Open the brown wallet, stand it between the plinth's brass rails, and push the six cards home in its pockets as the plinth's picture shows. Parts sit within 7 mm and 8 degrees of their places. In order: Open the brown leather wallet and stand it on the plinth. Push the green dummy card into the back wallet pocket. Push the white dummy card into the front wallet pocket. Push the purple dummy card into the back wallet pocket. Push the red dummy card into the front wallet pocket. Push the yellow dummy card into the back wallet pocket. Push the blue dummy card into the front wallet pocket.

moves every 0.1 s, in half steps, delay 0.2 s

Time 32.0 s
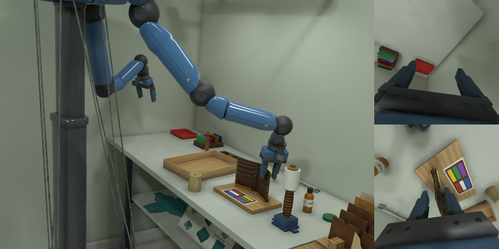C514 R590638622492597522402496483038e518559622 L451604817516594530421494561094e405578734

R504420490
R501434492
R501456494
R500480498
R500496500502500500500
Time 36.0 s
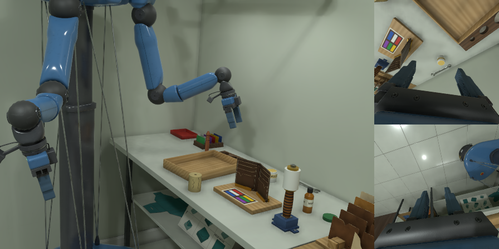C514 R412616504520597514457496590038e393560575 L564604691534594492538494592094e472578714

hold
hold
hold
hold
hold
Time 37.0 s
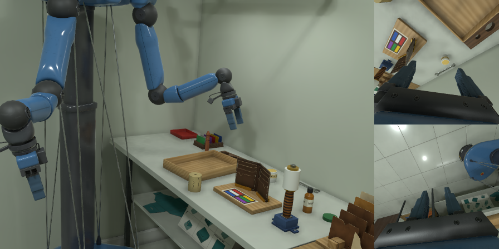C514 R407618504520597513459496591038e390562576 L564606687534594491540494591094e473580712

R500550500e500542500 L500550500e496542501
R500548500e500540500 L500548500e498542502
R500538500e500540500 L500538500e500540500
R500534500e500540500 L500534502e502540500
R500538502e500540500 L500538502e500540500
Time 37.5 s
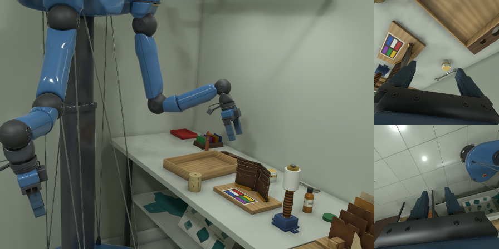C514 R407631504520597514459496591038e390573576 L564619687533594491541494591094e472591713

R500538502e500540500 L500538500e500540500
R500530500e500540500 L500530500e502538498
R500518500e500530500 L500516500e504530499
hold
hold
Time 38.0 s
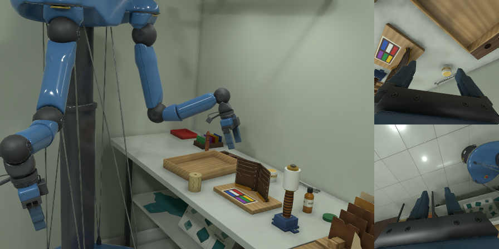C514 R407639504520597514459496591038e390584576 L564628687533594491541494591094e473602712

hold
hold
L500500502500500500460
L497488516501502496460
L492472533501504492460
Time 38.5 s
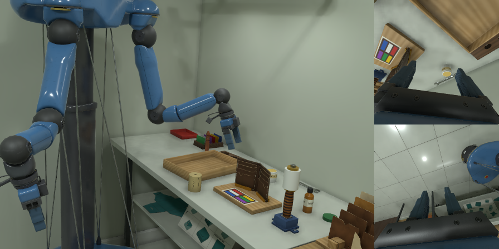C514 R407639504520597514459496591038e390584576 L564628688534594491541494591094e473602712

L486456556502508488500
L483448574505510485460
L481452586507512485460
L480462592508512487460
L480474594512510490473
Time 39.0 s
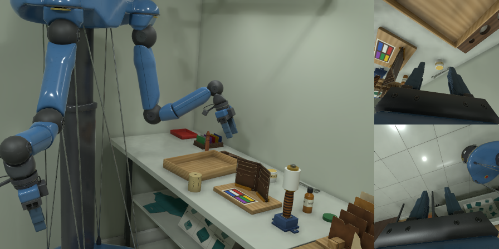C514 R407639504520597514459496591038e390584576 L561617701542590491546488588048e467603716

L479486598515508493500
L478494602517508495500
L476498603517508497500
L474500605519508497500
L474500607519508497500
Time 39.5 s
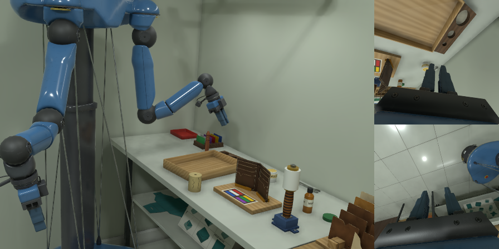C514 R407639504520597514459496591038e390584576 L554612731549587498553472580014e459604719

L476500605518508501500
L474502605517508505500
L474502605515508509500
L474502605514508513500
R500498500 L472502605513506517500
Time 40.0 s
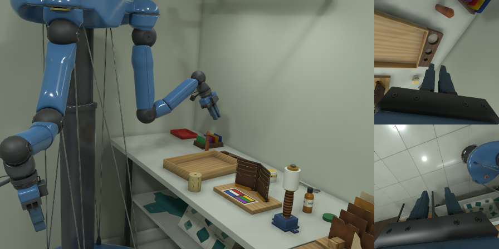C514 R407639504520597514459496591038e390584576 L546612760547588507560462570014e460604722

L470504602511506518500
L471514597509508520500
L475528589506508523500
L477546577502508525500
R500500500 L479562565500510524500
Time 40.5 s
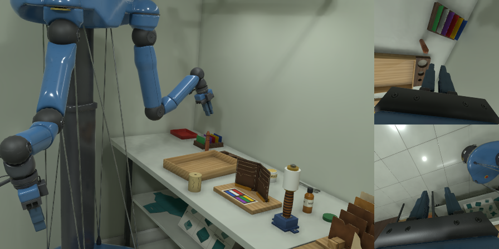C514 R407639504520597514459496591038e390584576 L539615785534593512571466562014e468602731

L481578554496510524500
L482588548492510525500
L480592545492510525500
L483588542492510523500
L486568532493508519500
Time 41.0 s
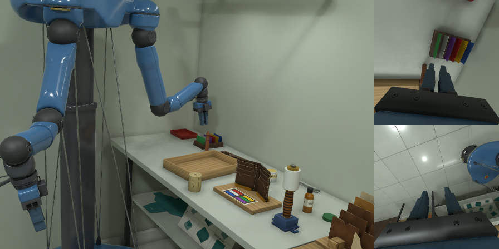C514 R407639504520597514459496591038e390584576 L533635802512599505582487555014e474599741

L490544521496504511500
L494520509499502506500
hold
hold
hold
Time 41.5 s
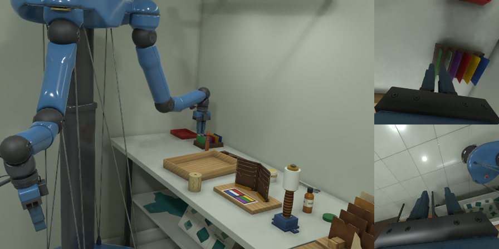C514 R407639504520597513459496591038e390584576 L530649808500600499586501551014e478595748

L502514500
L504528501
L504532499
L502526500
L500514500
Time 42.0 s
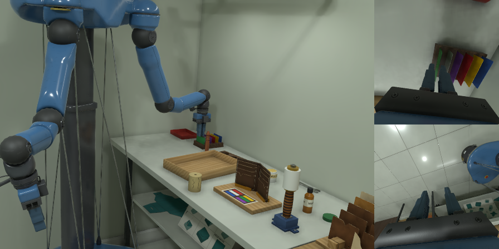C514 R407639504520597514459496591038e390584576 L530653808500600500586500551014e478595747

hold
hold
L500500500500500498486
hold
hold
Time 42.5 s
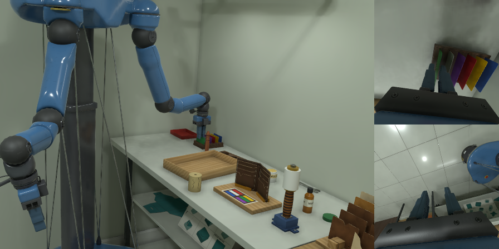C514 R407639504520597514459496591038e390584576 L531655808500600500586500551014e478595747

hold
hold
hold
hold
hold
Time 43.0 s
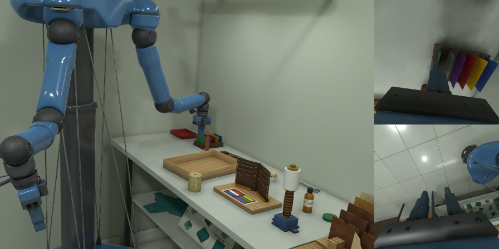C514 R407639504520597514459496591038e390584576 L531655808501600500586500551000e478595747

L489500494
L480500488
L474500483
L474500485
L485500491
L496500497
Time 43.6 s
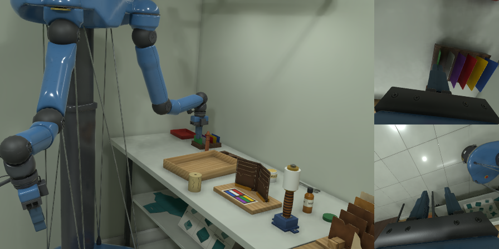C514 R407639504520597514459496591038e390584576 L526655805501600500586499551000e475597744

hold
hold
hold
L500480500
L500456500502500500500
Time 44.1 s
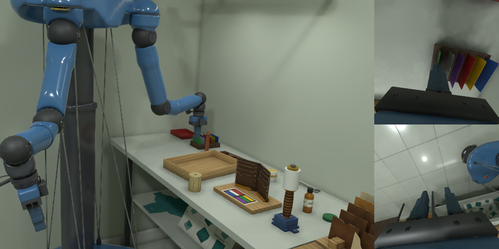C514 R407639504520597514459496591038e390584576 L525655805501600500586500551000e474598743

L499432496507500495500
L496424485512500490500
L483448455512500488500
L473478422510502491500
L473494406505502493500
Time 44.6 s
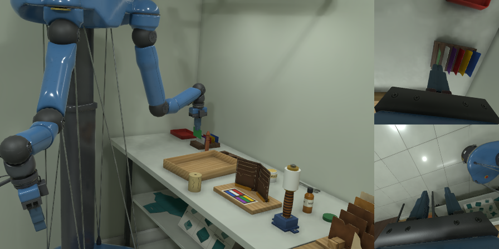C514 R407639504520597513459496591038e390584576 L524640800507599507586490551000e469601737

L480498401503502494500
L491498399503504494500
L501496399501504494500
L511492398501504494500
L520488396501506496500
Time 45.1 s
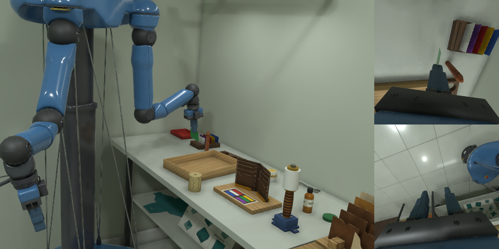C514 R407639504520597514459496591038e390584576 L520638775512599512586483548000e456604721

L526484395499506496500
L530484396497506495500
L532484398497506495500
L532482398499506496500
L532482396499506496500
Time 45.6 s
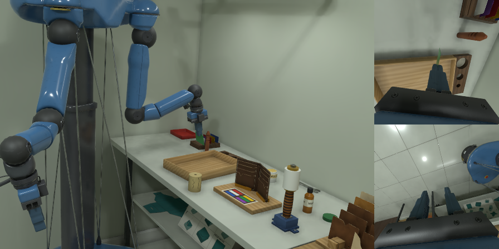C514 R407639504520597514459496591038e390584576 L527634747517598511588479543000e446604715

L532482394499506496500
L532482394497506495500
L534482396497506495500
L534484396499506496500
L534482394499506496500
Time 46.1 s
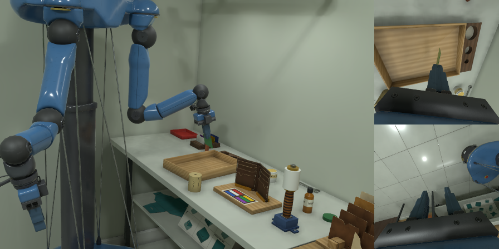C514 R407639504520597514459496591038e390584576 L535629718522597510589476539000e448604718

L532482394499508496500
L532482394499508496500
L534482394499506496500
L534480394497506495500
L532480396497506495500
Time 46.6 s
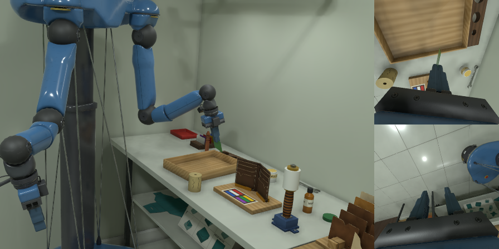C514 R407639504520597513459496591038e390584576 L544624690527596509590472533000e461604714

L532482396499506496500
L532482396499506496500
L530482396499506496500
L532484398499506496500
L535490403499506496500
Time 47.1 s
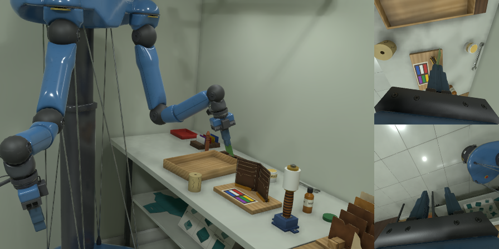C514 R407639504520597513459496591038e390584576 L553619661531595507590468529000e476599701

L540502409501506496500
L543516416502506498500
L550534423502506500500
L556546433502504500500
L559544451502504500500
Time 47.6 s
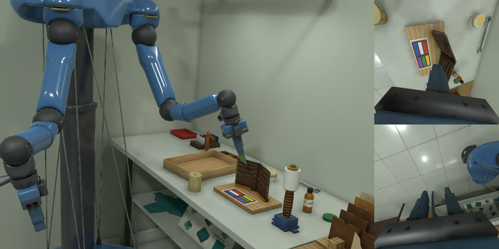C514 R407639504520597513459496591038e390584576 L565621635534594506591466523000e488590685

L560534472502502500500
L556522493
L545512508
L527506509
L509500506
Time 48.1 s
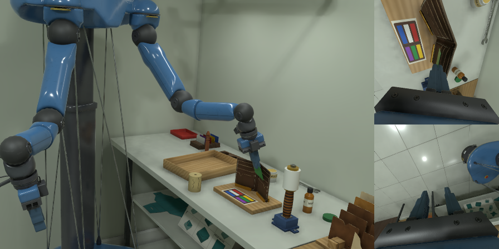C514 R407639504520597514459496591038e390584576 L580630625533594508592466520000e500578675

hold
hold
L502500502
L506502503
L508502503
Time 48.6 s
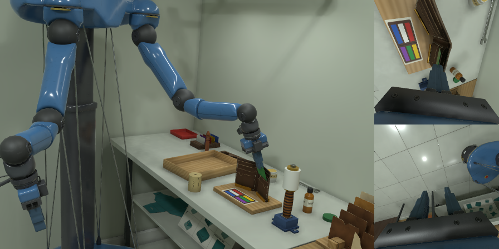C514 R407639504520597514459496591038e390584576 L582630626533594508592466521000e502576675

L508504501
L506506501
L502508500
L498510502
L498510502
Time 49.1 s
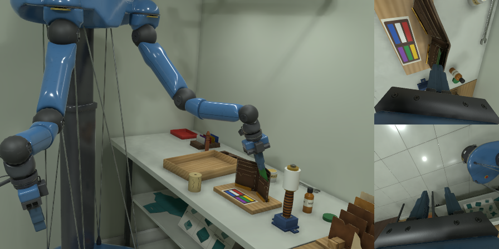C514 R407639504520597514459496591038e390584576 L584632627533594508592466521000e503575674

hold
hold
L500502500500502500514
hold
hold
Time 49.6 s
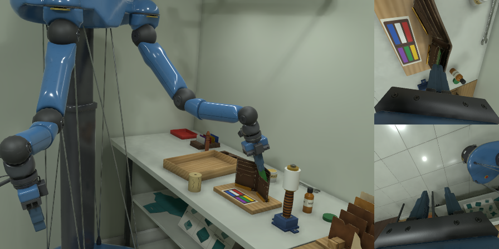C514 R407639504520597514459496591038e390584576 L584633627534594507592466520000e503575675

hold
hold
hold
L496492499500498500500
L490478500500498498500
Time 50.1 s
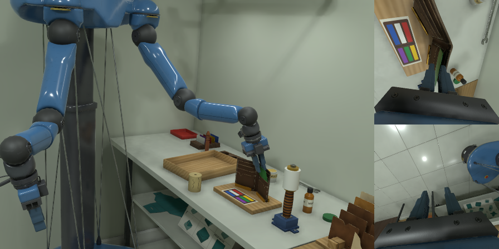C514 R407639504520597514459496591038e390584576 L584633627534594507592466520014e503576675

L482474497
L470486495500500498500
L470504495
L484520497
L500524500
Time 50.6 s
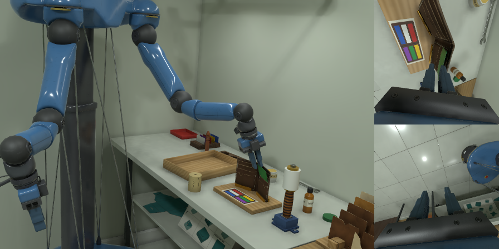C514 R407639504520597514459496591038e390584576 L579630626535593507591464521014e500578675

L516520503
L525518506
L523520506
L517522505
L510522504
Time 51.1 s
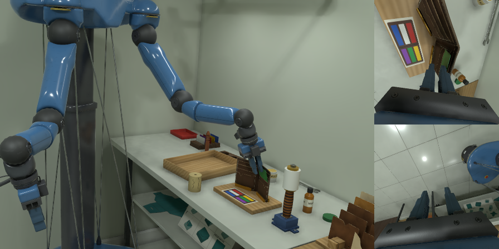C514 R407639504520597514459496591038e390584576 L582636627535593508591464521014e501577675

L504520503
L502514500
L500508500
hold
hold
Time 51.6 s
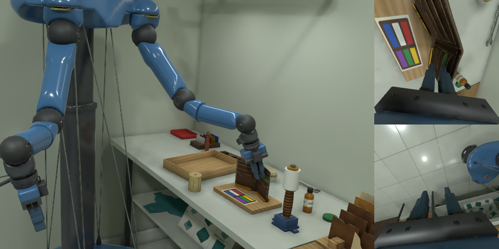C514 R407639504520597514459496591038e390584576 L583641627535593508591464521014e503576675

hold
L474488498
L452472498
L456454523495498495500
L471436552491496492500
L480430570490496490500
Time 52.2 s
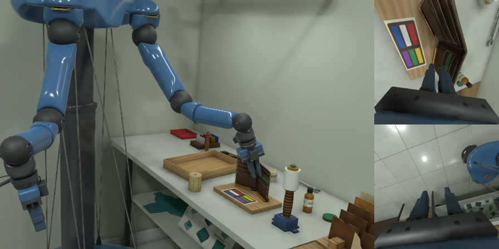C514 R407639504520597514459496591038e390584576 L578638627535593508591464520014e498580676

L485430577490496490500
L486438581491496492500
L486444583493494493500
L483454586495494491500
L482462590497496491500
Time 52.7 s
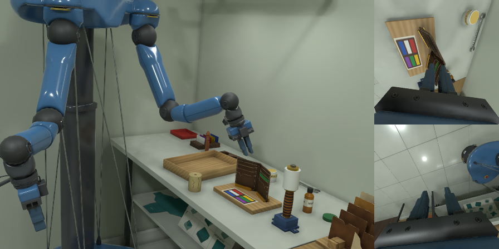C514 R407639504520597514459496591038e390584576 L572620644543590500587459527014e487593691

L481472596499496494500
L481480600499496494500
L480490602501496494500
L480496606503494496500
L478498606503494496500
